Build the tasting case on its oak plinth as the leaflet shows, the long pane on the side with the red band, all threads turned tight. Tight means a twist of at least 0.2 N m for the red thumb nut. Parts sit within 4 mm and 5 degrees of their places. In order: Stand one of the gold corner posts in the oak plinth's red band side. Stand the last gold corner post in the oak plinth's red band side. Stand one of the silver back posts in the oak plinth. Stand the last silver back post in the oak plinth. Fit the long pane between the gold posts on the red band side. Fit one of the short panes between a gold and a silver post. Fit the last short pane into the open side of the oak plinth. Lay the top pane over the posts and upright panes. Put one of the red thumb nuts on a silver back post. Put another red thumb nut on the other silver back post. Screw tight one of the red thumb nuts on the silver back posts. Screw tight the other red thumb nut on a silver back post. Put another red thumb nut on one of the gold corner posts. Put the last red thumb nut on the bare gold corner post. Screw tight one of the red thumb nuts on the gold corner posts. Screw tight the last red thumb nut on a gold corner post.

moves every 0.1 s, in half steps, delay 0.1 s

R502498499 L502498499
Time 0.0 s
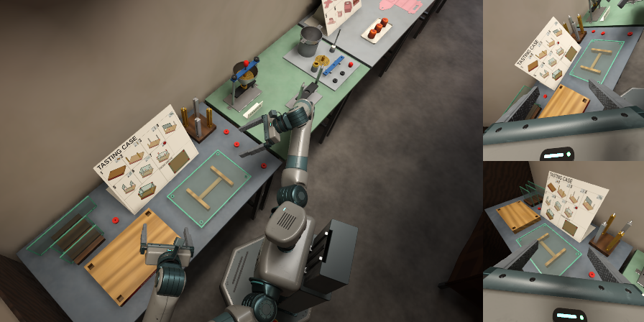C561 R521798441421560492500513599128e600817499 L455781342479563574595531501128e450800237

R502494499 L502496499
R502486499e500488500 L502486499e500490500
R502474496e500474500 L502474496e500476500
R502460496e500460500 L502460496e499462498
R502446496e497448500 L502448496e498450501
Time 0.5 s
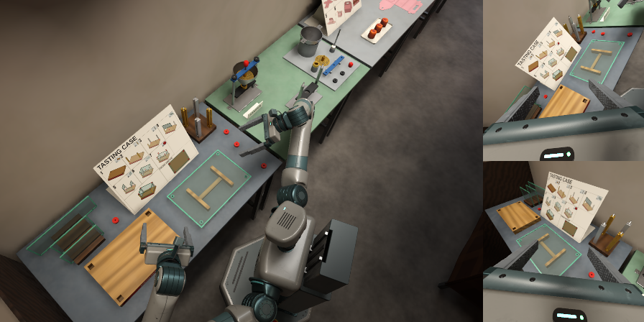C561 R521796441421560492500513599128e600815499 L455779342479563574595530501128e450798237

R502434499e491440501 L502436499e500442503
R502430499e490436500 L502430499e499438506
R502436499e493440500 L502436499e500440503
R502438499e497442500 L503438498e500444503
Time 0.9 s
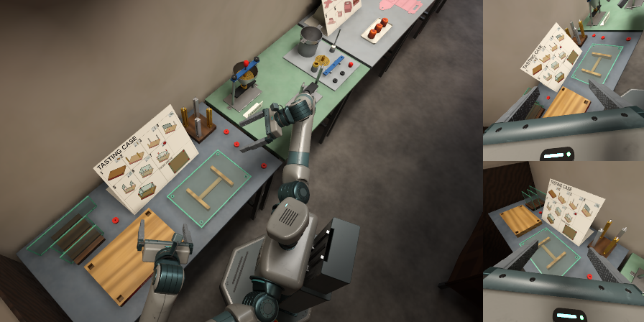C561 R521786441421560492500513599128e599806499 L455770342479563574595530501128e450789237

R502448499e500450500 L503448498e500450500
R502448499e500450500 L503448498e498452501
R503448498e500450500 L500448497e498452501
R502448496e500450500 L500448497e499452498
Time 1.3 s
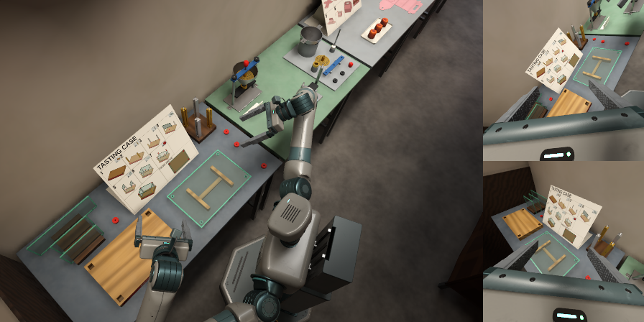C561 R521776441421560492500513599128e599797499 L455760342479563574595530501128e450780237

R502448496e500450500 L500448497e500452500
R500450497e500452500 L502452499e500454500
R502452499e500454500 L502454499e498456501
R502454499e501456502 L502454499e497456500
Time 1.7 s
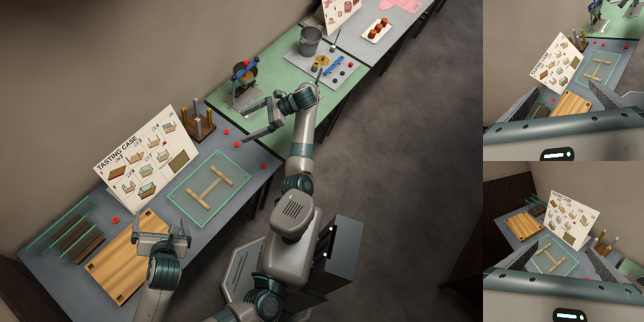C561 R521768440421560492500513599128e599788499 L455752342479563574595530501128e450771237

R502450499e500452500 L503448498e497452500
R502446499e500448500 L503446498e500448500
R503446498e500448500 L503446498e500450500
R502450496e500452500 L502452496e499454498
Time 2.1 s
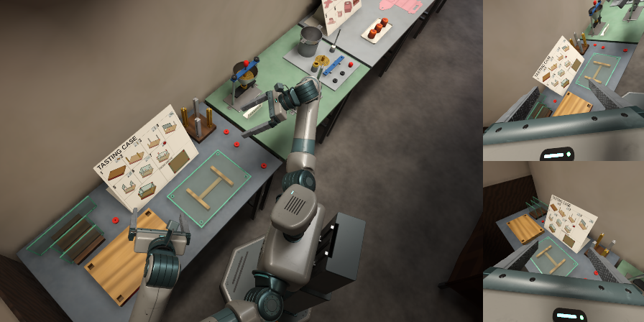C561 R521760441421560492500513599128e599780499 L455743342479563574595530501128e450763237

R502460496e507458500 L500460497e498460497
R500472497e508470501 L500472497e498472494
hold
hold
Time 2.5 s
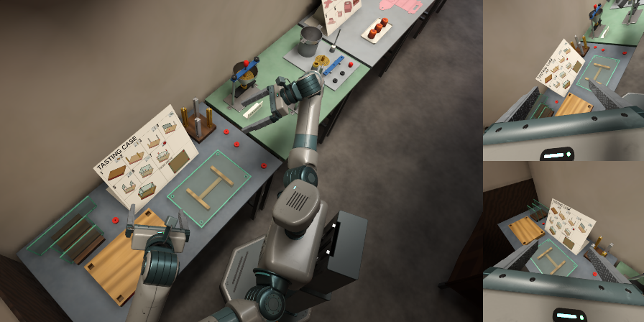C561 R521752441421560492500513599128e600772499 L455736342479563574595530501128e450755237

hold
hold
B498496500
L503498498 B495488500
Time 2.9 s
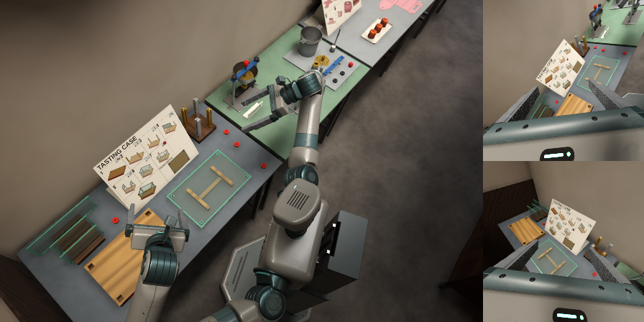C561 R521752441421560492500513599128e600772499 L455736342479563574595530501128e450755237

B491477500
B487467500
B483458500
B479450500
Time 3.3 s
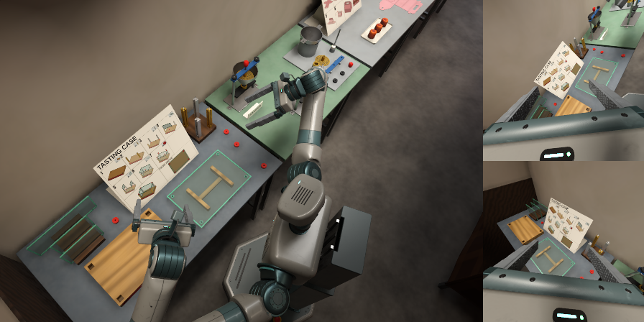C561 R526752446421561492500512599128e606772505 L460736347479563575595530501128e456755243

B477444500
B475440500
B474437500
B474435500
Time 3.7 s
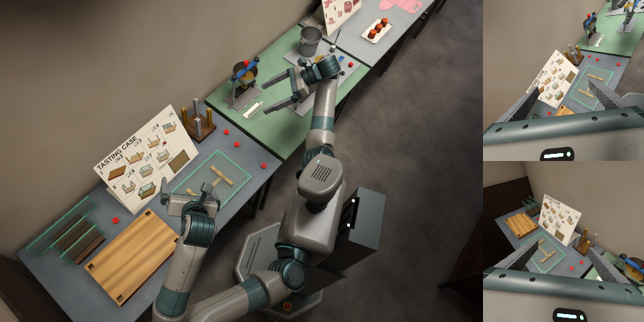C561 R543752465421560492500513599128e622771524 L477736366479563574595530501128e472755261

B474436500
B475438500
B476442500
B479448500
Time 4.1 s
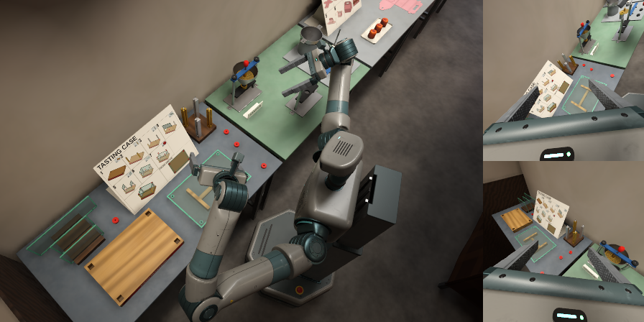C561 R563752487421560492500513599128e642772545 L497736388479563574595530501128e492755283

B482456500
B485464500
B489473500
B493483500
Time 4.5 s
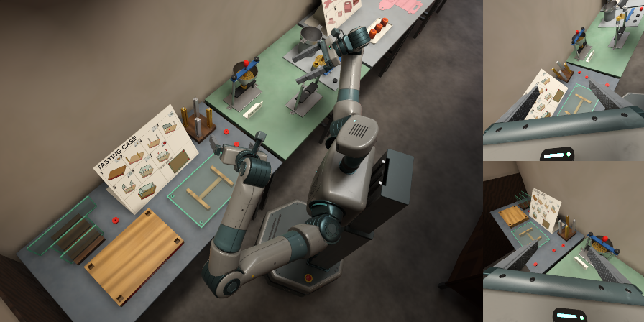C561 R577752503421560492500513599128e655771561 L511736404479564574595531501128e506755298

hold
hold
hold
hold
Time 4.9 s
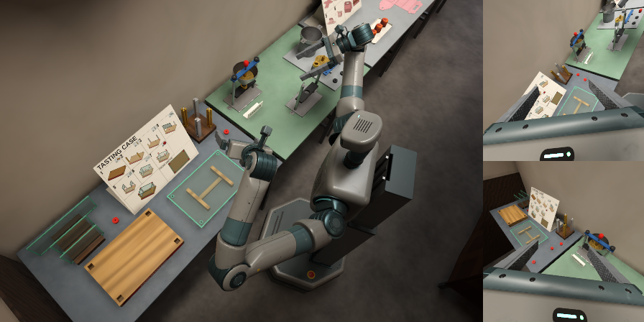C561 R580752506421560492500513599128e658771564 L514736407479563574595531501128e509755301

hold
hold
hold
hold
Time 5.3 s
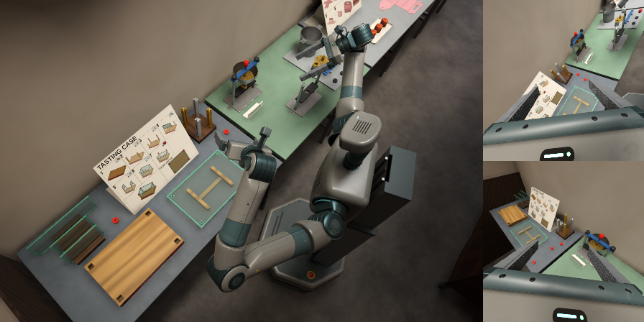C561 R580752506421560492500513599128e659772564 L514736407479563574595530501128e509755302

hold
hold
hold
hold
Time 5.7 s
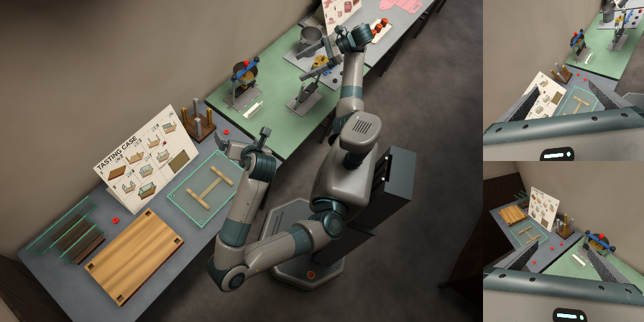C561 R580752506421560492500513599128e659772564 L514736407479563574595530501128e509755302

E510501
E536503
E569505
E597507
E609508
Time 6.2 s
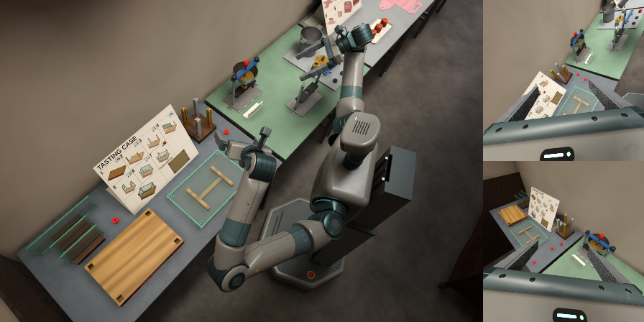C561 R580752506421560492500513599128e659771564 L514736407479563574595530501128e509755302

E600507
E571505
hold
hold
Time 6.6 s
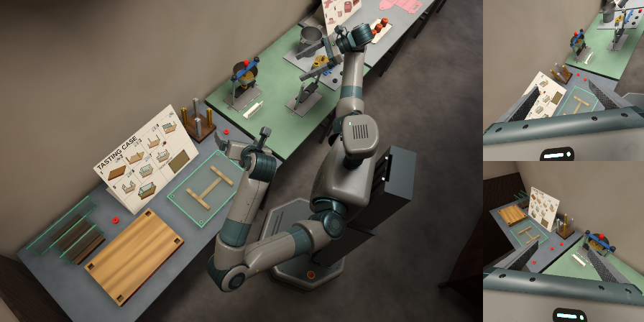C561 R580752506421560492500513599128e659771564 L514736407479563574595530501128e509755302

hold
hold
hold
hold
L493518522498506498460
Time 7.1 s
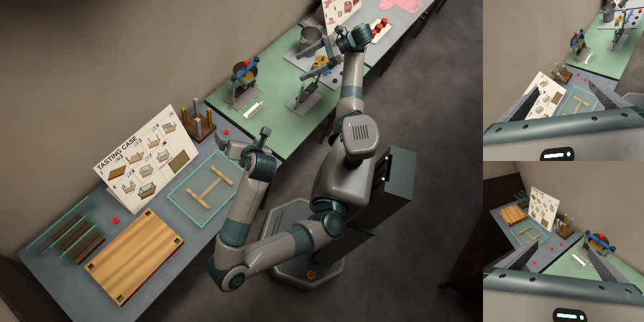C561 R580752506421560492500513599128e659771564 L514736407479563574595530501128e509755302

L484538547498512496460
L472560575496518492460
L465570591496520492460
L463576597496522492477
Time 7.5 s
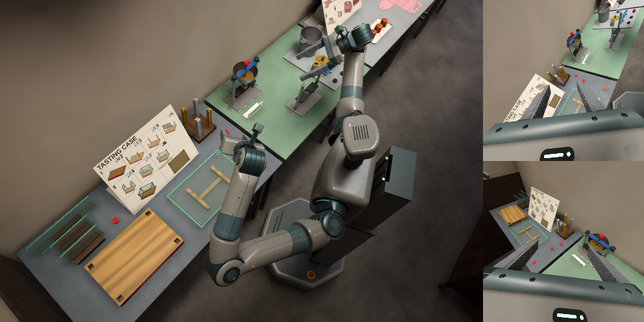C561 R580752506421560492500513599128e659771564 L511743415486565574596528494054e506758306

L465578599496524492500
L465578597496524490500
L463578599496524490500
L463578599496522490500
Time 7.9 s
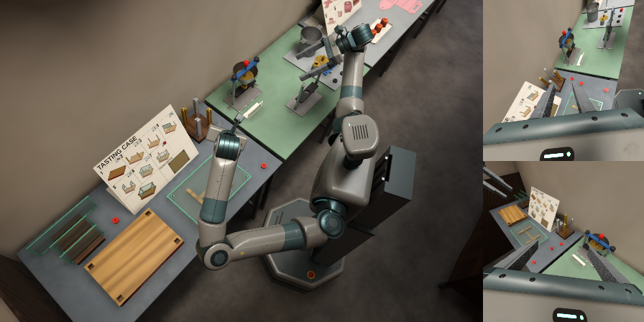C561 R580752506421560492500513599128e659771564 L504756432500568573595522480045e498766319

L463578599496522492500
L463578597496522492500
L463578597496524492500
L461578597496524492500
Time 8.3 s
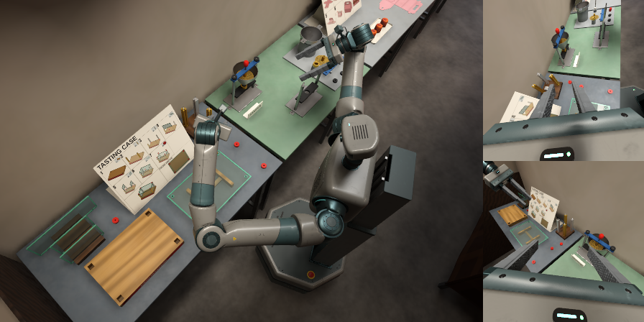C561 R580752506421560492500513599128e659771564 L497769449514570570593516466045e494775335

L461578597496522492500
L461578595496522492500
L463578595496522492500
L463576595496522492500
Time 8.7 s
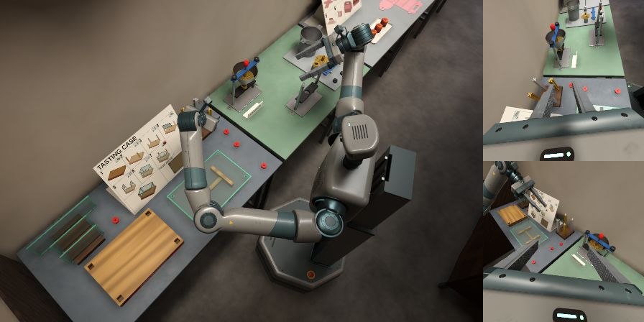C561 R580752506421560492500513599128e659771564 L491783466528571565588510453045e492782352

L463576595496522492500
L465570589496522492500
L467566583496520494500
L476562571496516494500
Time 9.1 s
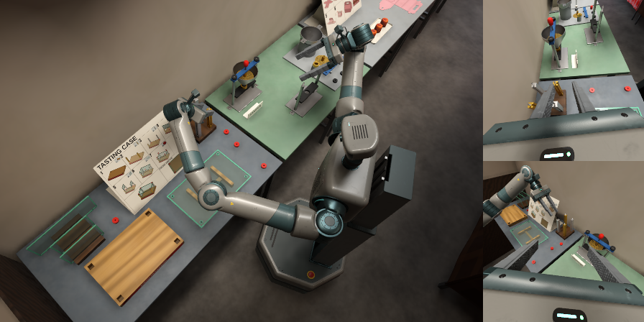C561 R580752506421560492500513599128e659771564 L484796483540570558580503441045e495785374

L486558560498512496500
L497552544
L505546530
L509534516498500502500
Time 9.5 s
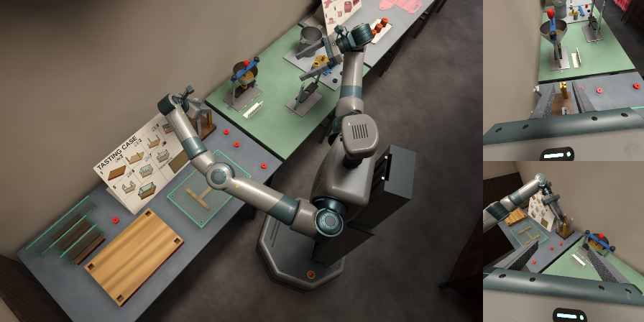C561 R580752506421560492500513599128e658771564 L482806493547570554576500435045e502783393

L506520508
hold
hold
hold
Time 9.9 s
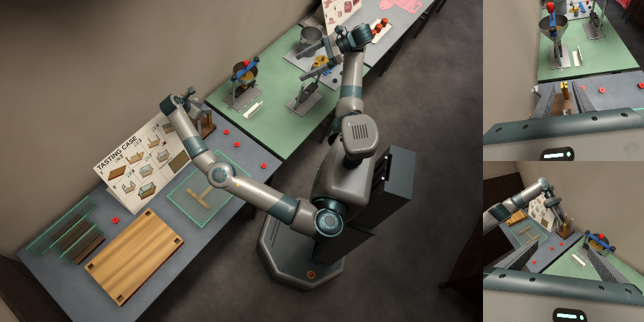C561 R580752506421560492500513599128e658771564 L482810495546571553576500435045e503785395

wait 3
L504498496
L506496494
L506496492
hold
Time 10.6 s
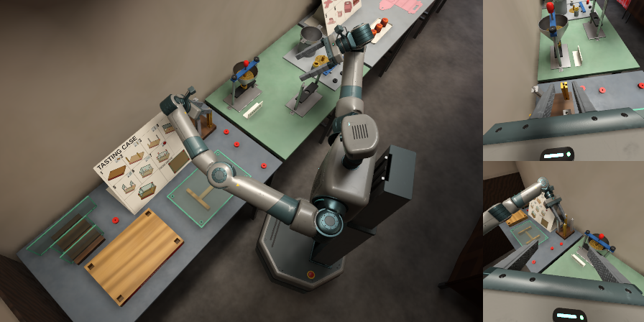C561 R580752506421560492500513599128e658771564 L483810495546571553576500435045e503785395

hold
hold
L510516506
L516534511
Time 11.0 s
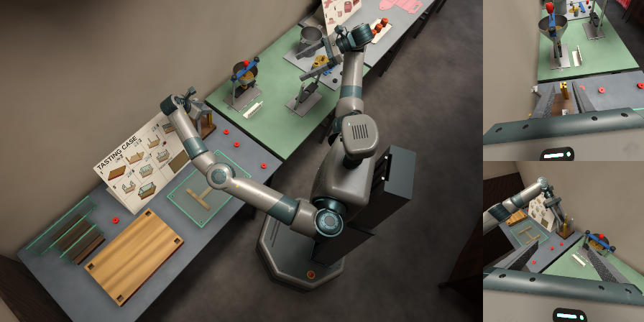C561 R580752506421560492500513599128e658771564 L483810495546571553576500435045e503786394

L521548517
L519548519
L519544517
L519540515
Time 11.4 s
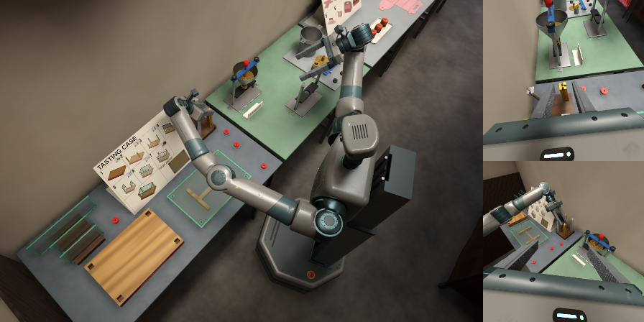C561 R580752506421560492500513599128e658771564 L485817498546571553576500435045e503790395

L516536513
L514532512
L510520506
L506508502
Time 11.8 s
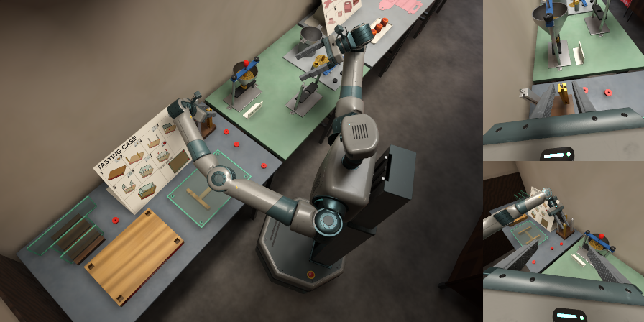C561 R580752506421560492500513599128e658771564 L488824501546571553576500435045e503795396

hold
hold
L502498498500500500460
L502498498500500500460
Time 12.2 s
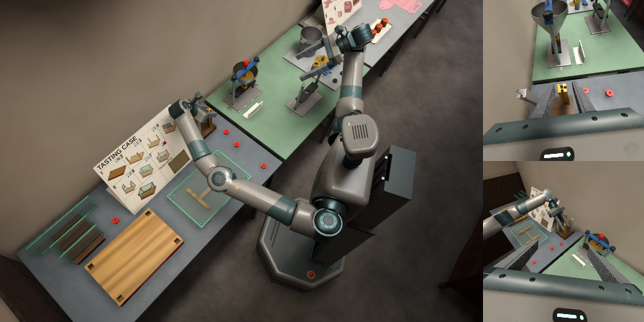C561 R580752506421560492500513599128e658771564 L488825501546571553576500435045e503796396

L502498498500500500460
hold
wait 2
L504468496
L502442492500498500500
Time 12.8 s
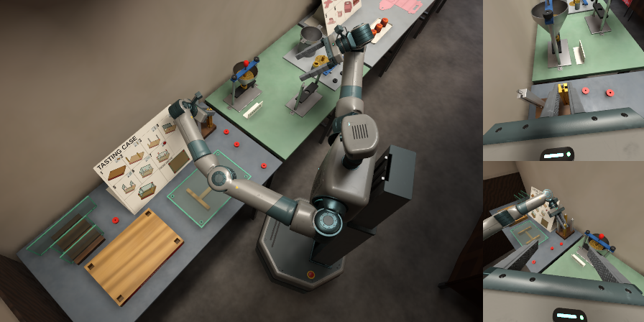C561 R580752506421560492500513599128e658771564 L488825502546571553576500435020e504796396

L499428470500488500500
L496438442500476500500
L491458412502464500500
L489470392502458498500
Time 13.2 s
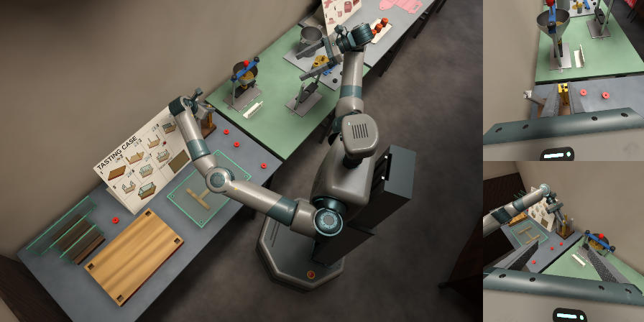C561 R580752506421560492500513599128e658771564 L488816499542572556580500439020e501792390

L488478380502452498500
L488480372500448498500
L488480366500446498500
L486480362500446498500
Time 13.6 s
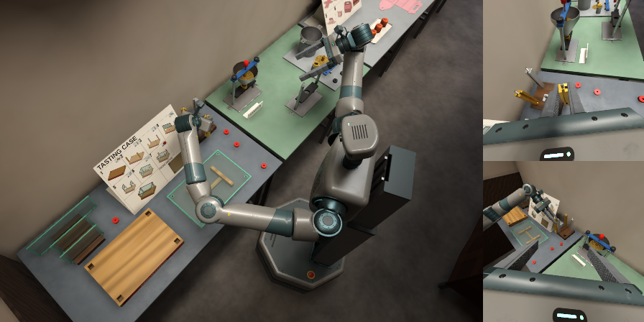C561 R579752506421560492500513599128e658771564 L485812480526571566593500463020e493797361

L480480363500444500500
L475482361500444500500
L469484361500444500500
L465486361500444498500
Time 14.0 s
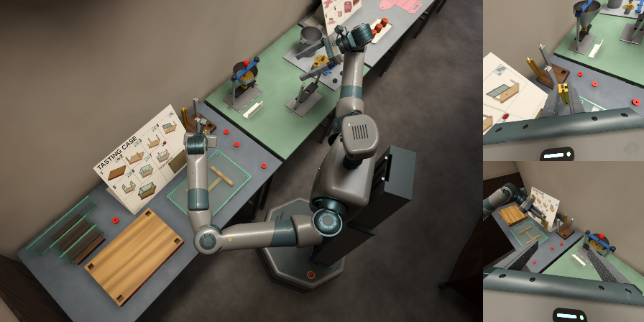C561 R580752506421560492500513599128e659771564 L482809457503571570600500496020e493797333

L460490363500446498500
L456492363500446500500
L450496364500446500500
L445498362500444500500
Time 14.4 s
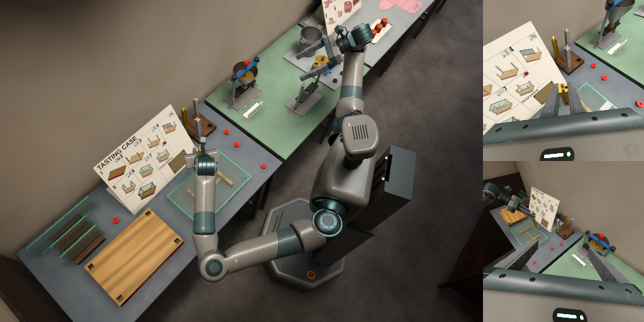C561 R580752506421560492500513599128e659772564 L475807434480571568596500528020e498795311

L443498362500446500500
L443498362500446500500
L445496362500446500500
L445498362500444500500e544490431
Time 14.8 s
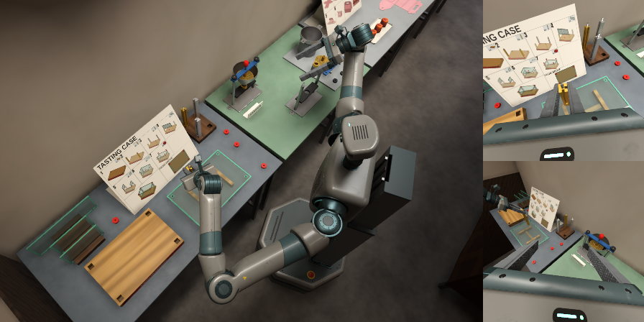C561 R580752506421560492500513599128e659772564 L466807411460571558582500557020e505794295

L445498362498444500500e542486437
L445498362498446500500e542488441
L447496360500446500500e540492449
L447498360500446500500e538494453
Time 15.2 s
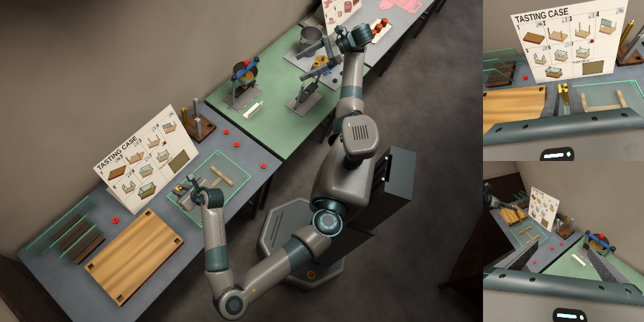C561 R580752505421560492500513599128e659772564 L456807388443571542560500580020e513792283

L449498360500444500500
L449498360498444500500
L449498360498444500500
L445498360500444500500
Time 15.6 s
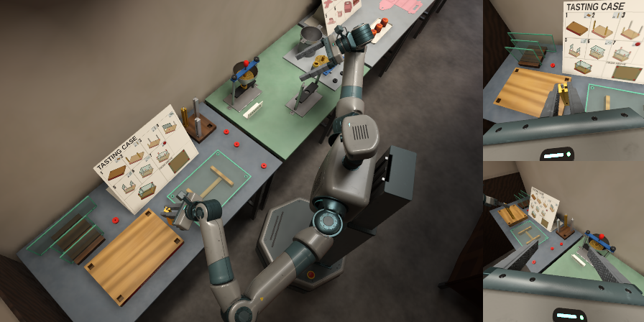C561 R580752505421560492500513599128e659771564 L447807364433571523532500595020e520791275

L441498362500444500500
L440498364500444502500
L436498368498444502500e496496502
L432498372498442500500e486494512
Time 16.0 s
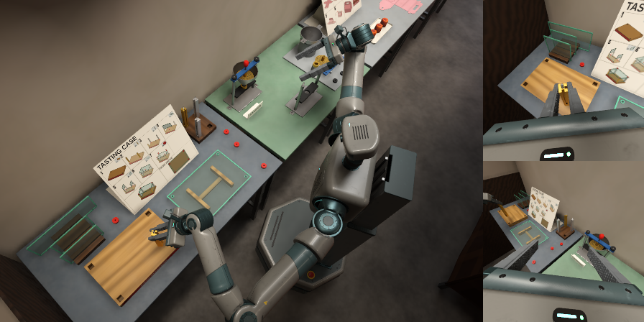C561 R579752505421560492500513599128e659771564 L437808340430571500499499600020e523792272

L428496376500442500500
L424496380500442500500
L422498380500444502500
L422496382498444502500
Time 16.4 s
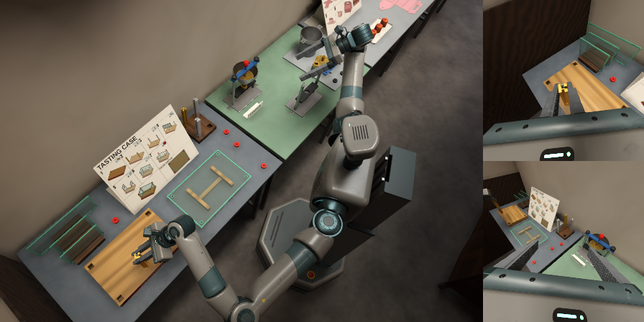C561 R579752505421560492500513599128e659771564 L425808319434572477466500594020e520791274

L426496386498446502500
L431496394498448502500
L441504410498456502500
L454514429498464500500
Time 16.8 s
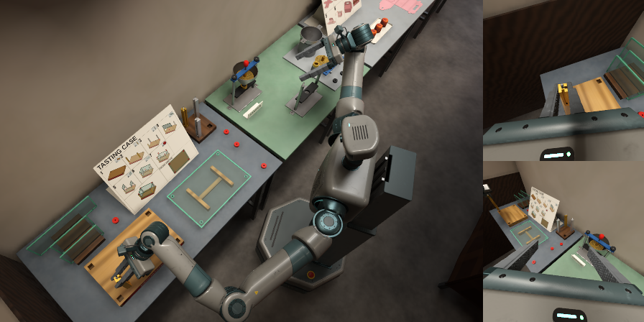C561 R579752505421560492500513599128e659771564 L411808299445572457438500578020e513790282

L468526453498476500500
L483534475
L494532492500496502500
L500522498
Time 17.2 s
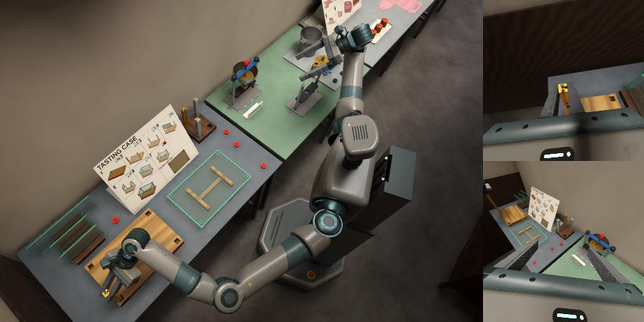C561 R579752505421560492500513599128e659771564 L405812289454571447425500566020e509790289

L502510500
L502502502500500500500
hold
hold
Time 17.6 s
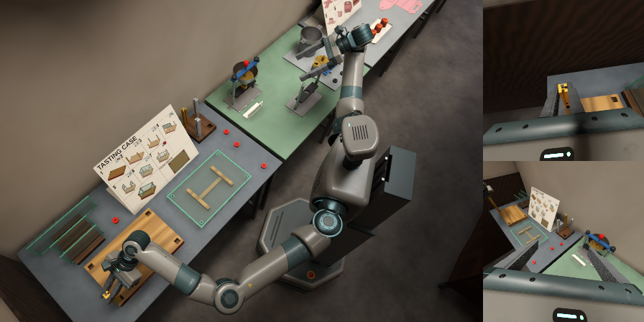C561 R579752505421560492500513599128e659771564 L404815288453571447425500566020e509792288

hold
L502496500
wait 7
L502496502
L502496504
hold
